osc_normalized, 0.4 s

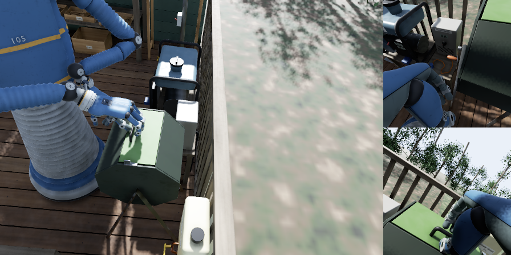R 635 226 432, 26 27 -93, 66 66 37, 30, tips 26 47 198, 37 103 199, 7 103 199, -22 104 194. L 348 186 234, 30 -41 -86, -5 -91 41, 35, tips 26 -44 198, 41 -105 199, 11 -105 199, -18 -64 106. Camera 1316 -150 1320, -43 50 -75, 67 74 11

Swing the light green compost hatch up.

[0.004, 0.004, -0.016, 0.000, 0.000, 0.000, 0.61, 0.000, 0.000, 0.000, 0.000, 0.000, 0.000, 0.000, 0.000, 0.000, 0.000, 0.000, 0.000, 0.000, 0.000, 0.000, 0.000, 0.000, 0.000, 0.55, 0.000, 0.000, 0.000, 0.000, 0.000, 0.000, 0.000, 0.000, 0.000, 0.000, 0.000, 0.000]
